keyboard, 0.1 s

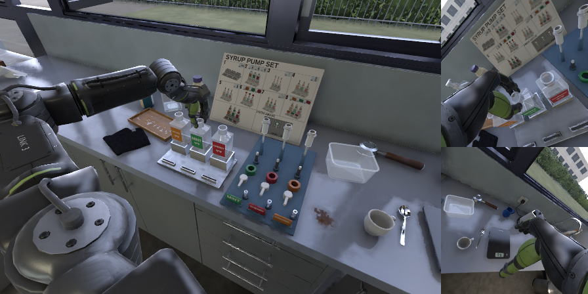R 492 206 208, 0 100 0, 74 0 67, 96, tips 15 -12 123, 21 106 124, 4 106 125, -13 107 122, -28 104 102. L -71 412 605, 2 100 1, -47 2 -88, 21, tips 15 -28 124, 25 -64 126, 6 -64 125, -10 -43 56, -22 -42 51. Base. Head 48 41. Camera 578, 0 66 76, 100 0 0

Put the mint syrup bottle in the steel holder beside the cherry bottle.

L> thumb 0 3 0 index 0 -2 -1 middle 0 -3 0
